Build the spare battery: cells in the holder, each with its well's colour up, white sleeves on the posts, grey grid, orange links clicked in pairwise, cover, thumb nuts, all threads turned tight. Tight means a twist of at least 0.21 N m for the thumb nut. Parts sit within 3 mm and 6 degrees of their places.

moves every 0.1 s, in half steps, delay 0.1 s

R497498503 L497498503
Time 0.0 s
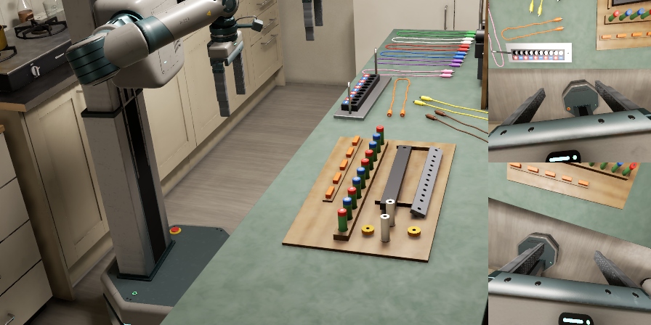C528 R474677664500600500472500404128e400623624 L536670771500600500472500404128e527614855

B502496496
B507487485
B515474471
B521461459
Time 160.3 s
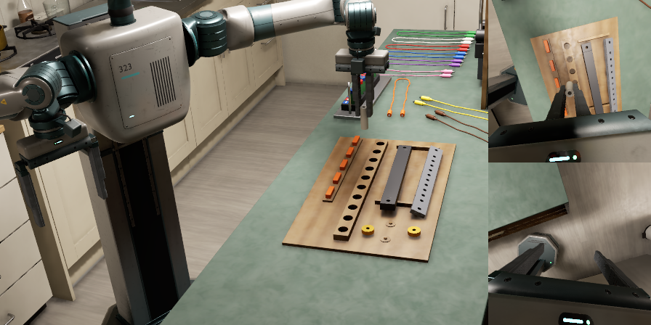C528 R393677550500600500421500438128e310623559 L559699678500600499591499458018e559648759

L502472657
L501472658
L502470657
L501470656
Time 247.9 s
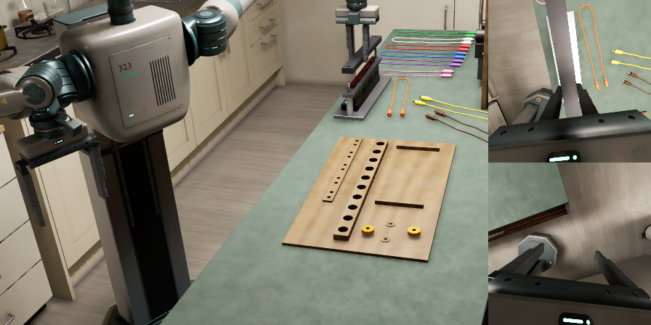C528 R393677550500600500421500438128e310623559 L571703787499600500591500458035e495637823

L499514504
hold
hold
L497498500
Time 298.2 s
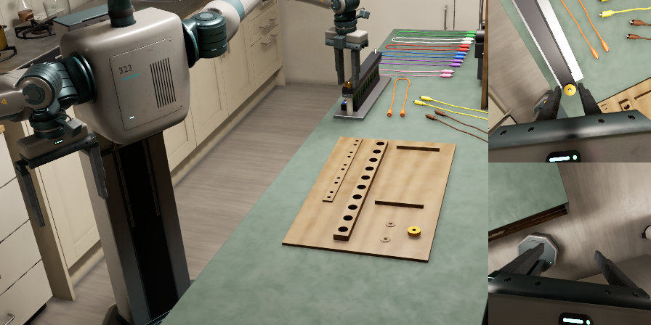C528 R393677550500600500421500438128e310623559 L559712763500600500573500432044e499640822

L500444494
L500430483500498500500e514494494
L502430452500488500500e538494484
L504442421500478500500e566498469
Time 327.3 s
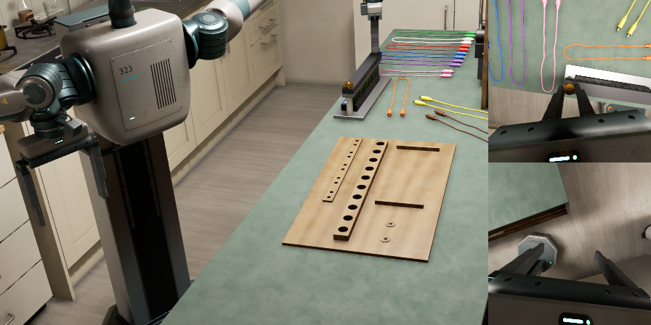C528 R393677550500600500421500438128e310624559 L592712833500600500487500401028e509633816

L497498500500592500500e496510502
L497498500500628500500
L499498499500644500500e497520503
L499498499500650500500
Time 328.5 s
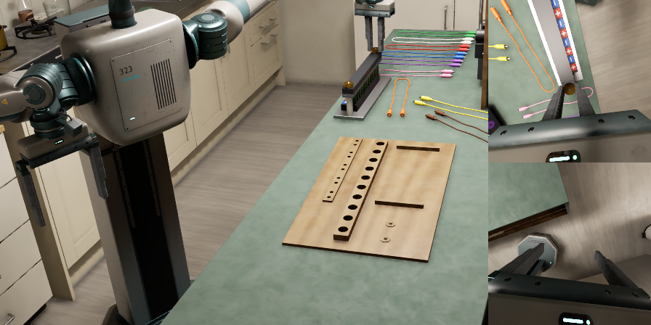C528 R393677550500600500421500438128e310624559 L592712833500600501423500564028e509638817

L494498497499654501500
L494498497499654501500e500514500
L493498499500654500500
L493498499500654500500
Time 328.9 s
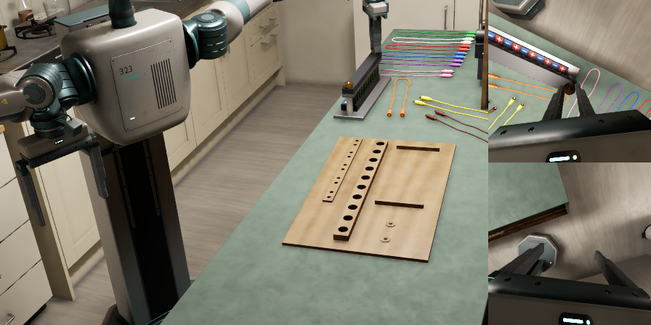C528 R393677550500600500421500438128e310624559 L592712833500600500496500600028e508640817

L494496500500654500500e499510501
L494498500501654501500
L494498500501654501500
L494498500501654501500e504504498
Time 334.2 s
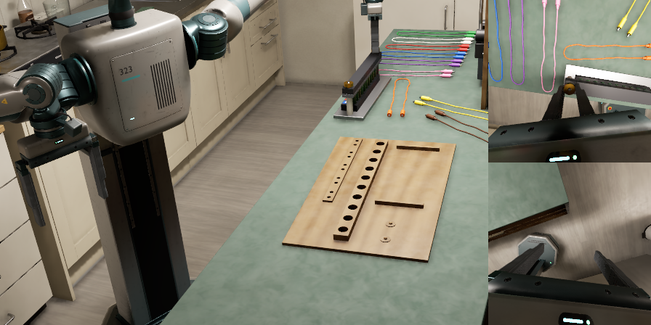C528 R393677550500600500421500438128e310624559 L592712833500600500487500401027e509634816

L497498500500546500500
L497498500500590500500e497512503
L497498500499626499500
L499498499499644499500
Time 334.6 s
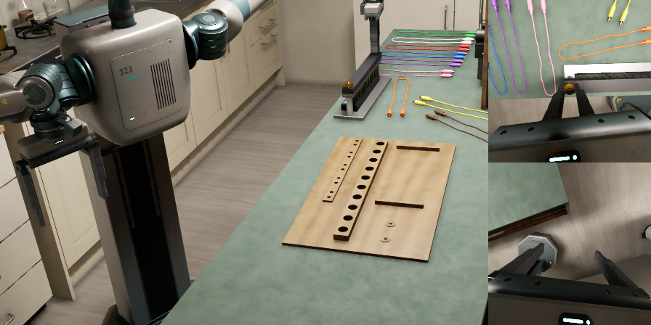C528 R393677550500600500421500438128e310624559 L592712833500600500461500408027e509634816

L499498499499652499500e496518504
L499498499499652499500
L497498497500654500500
L497498497500654500500e497512503
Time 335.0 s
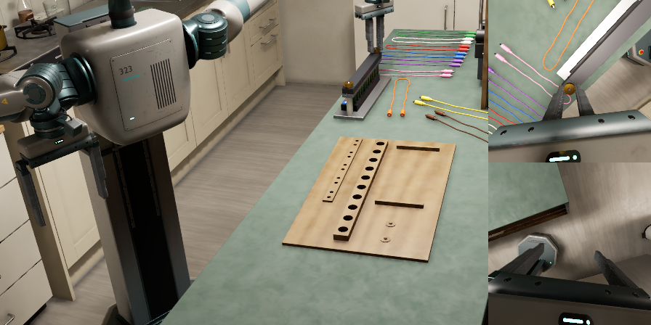C528 R393677550500600500421500438128e310624559 L592712833500600500406500465027e509637817

L497498497499654501500
L496498499499654501500
L496498499499654501500e500512500
L494498497499654501500
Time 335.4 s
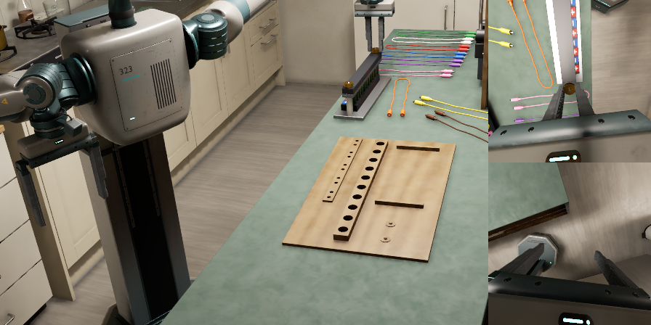C528 R393677550500600500421500438128e310624559 L592712833500600500411500546027e509638817

L494498497499654501500
L494498497499654501500e500510500
L494498497499654501500
L493498499500654500500e500512503
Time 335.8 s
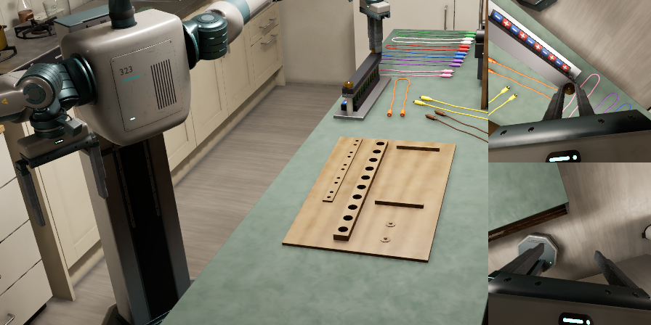C528 R393677550500600500421500438128e310624559 L592712833500600500475500597027e508639817

L494498500500654500500
L494498500501654501500e503510500
L494498500501654501500
L494498500501654501500
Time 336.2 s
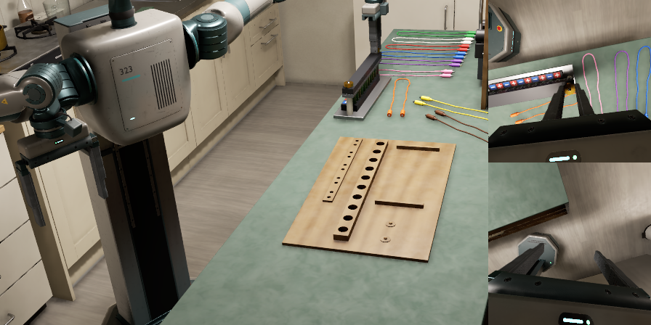C528 R393677550500600500421500438128e310624559 L592712833500600500555500583027e508641817

L494498500501654501500e500508500
L496498502500654500500
L496498502500652500500
L496498502500652500500e500506500
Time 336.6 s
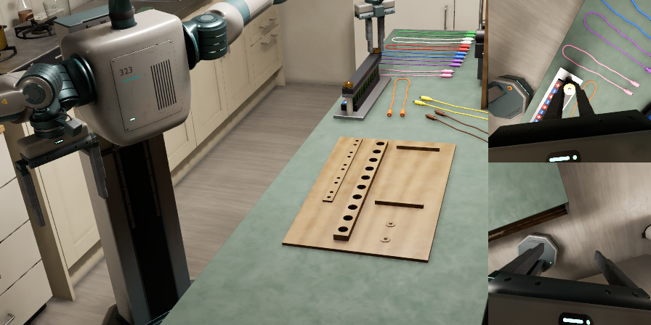C528 R393677550500600500421500438128e310624559 L592712833500600500597500525027e508642817

L496498502500654500500
L496498502500654500500e500508500
L496498502500654500500
L496498502500646500500
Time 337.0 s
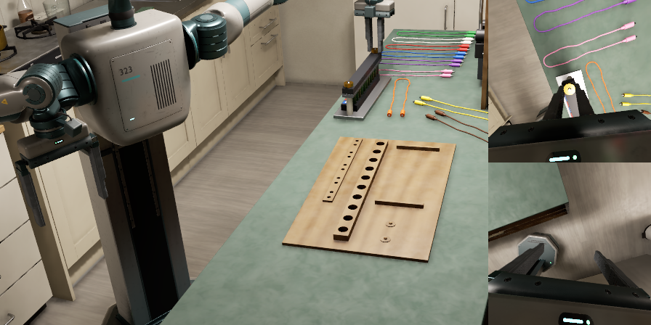C528 R393677550500600500421500438128e310624559 L592712833500600500578500437027e508643818

L497498500500608500500
hold
hold
hold
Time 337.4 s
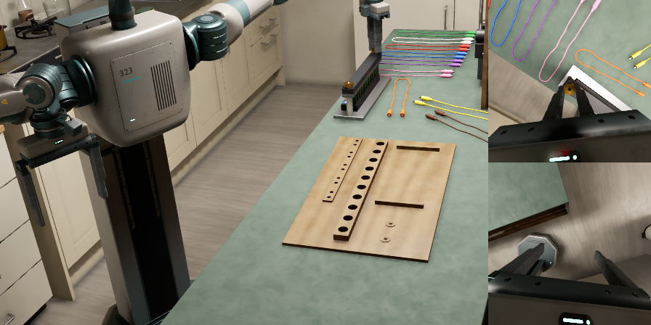C528 R393677550500600500421500438128e310625559 L592712833500600500533500405027e508643818

hold
hold
L497498500500458500512e499508501
L497498500500414500500
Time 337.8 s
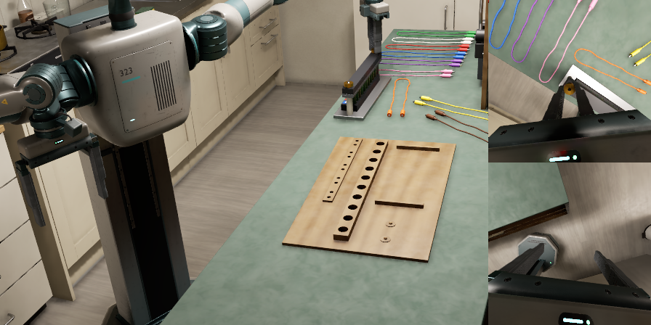C528 R393677550500600500421500438128e310625559 L592712833500600500531500405027e508643818

L499498501500378500500
L499500501500362500500e501498499
L496498502500358500500
L497496500500356500500e500502500
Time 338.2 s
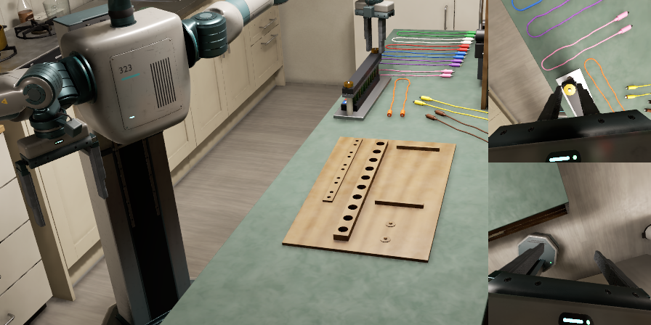C528 R393677550500600500421500438128e310623559 L592713833500600500581500441039e509643818

L496496502500356500500
L496496502500356500500
L497498500500356500500
L497498500500356500500e500498500
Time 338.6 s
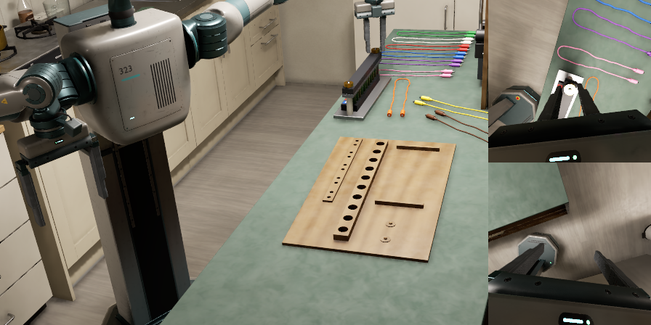C528 R393677550500600500421500438128e310624559 L592712833500600500599500516039e509643818

L497498500500356500500
L497498500501356499500
L499496501501356499500e500492500
L497496500500356500500
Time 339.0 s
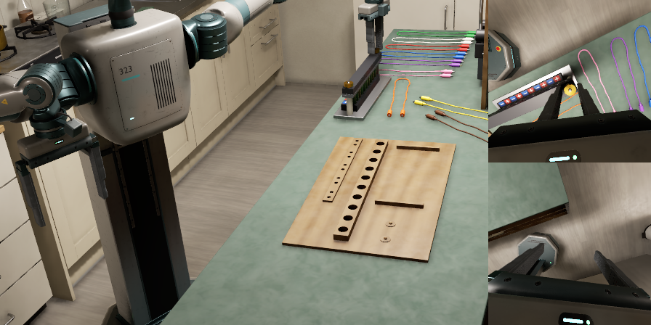C528 R393677550500600500421500438128e310624559 L592713833500600500559500581039e509642817

L497496500500354500500e501496499
L497498500500354500500
L497498500500356500500
L497498500500356500500e501492499
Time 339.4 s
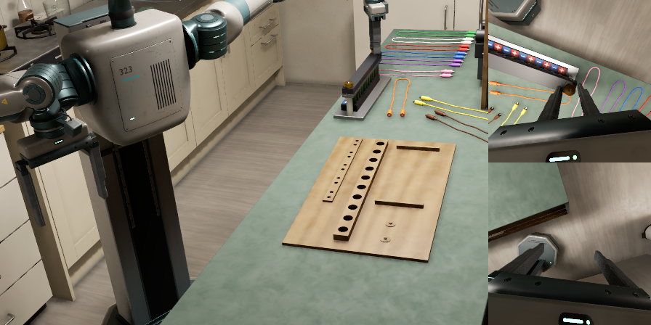C528 R393677550500600500421500438128e310624559 L592712833500600500484500599039e509640817

L497498500500356500500
L499498501501362499500e500496500
L499496501501400499500
L497496500500442500500
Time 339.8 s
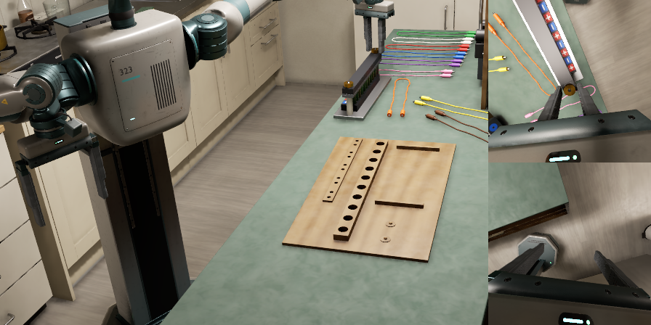C528 R393677550500600500421500438128e310624559 L592713833500600500420500560039e509639817

hold
L497498500500492500461
hold
hold
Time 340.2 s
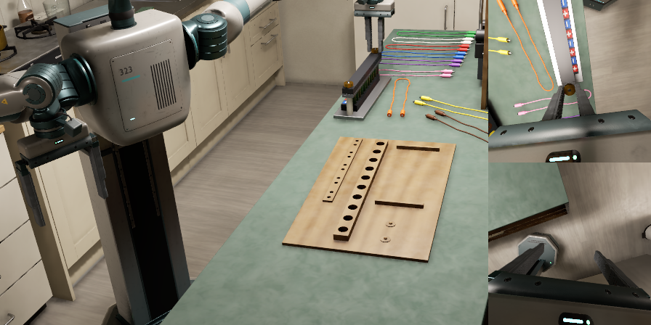C528 R393677550500600500421500438128e310624559 L592712833500600500411500546027e509639817

hold
L496498502500506500500
L496498502500542500500
L496498502500582500500
L496498502500616500500e499510501
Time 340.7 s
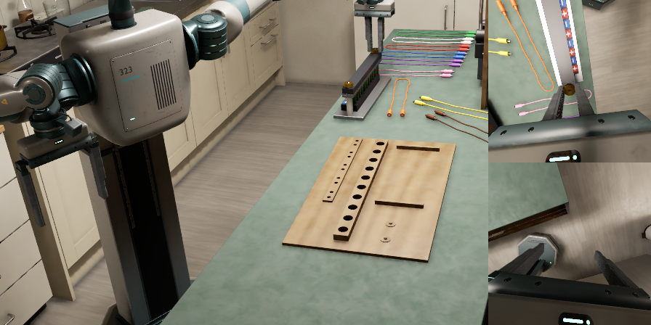C528 R393677550500600500421500438128e310624559 L592712833500600500414500550027e509639817

L497498500500630500500
L497498500500636500500
L497498500500638500500e500508500
L497498500500640500500
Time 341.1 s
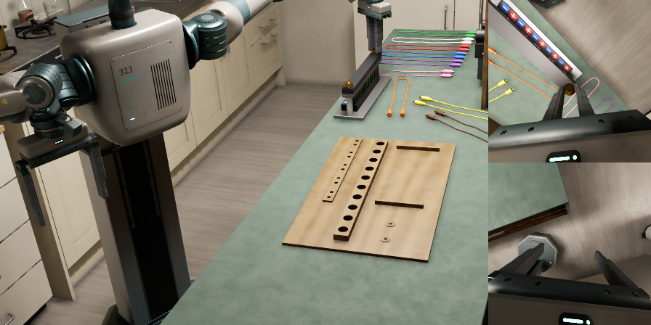C528 R393677550500600500421500438128e310624559 L592712833500600500453500589027e509640817

L497498500500640500500
L497498500500638500500e499512501
L497498500500638500500
L497498500500638500500
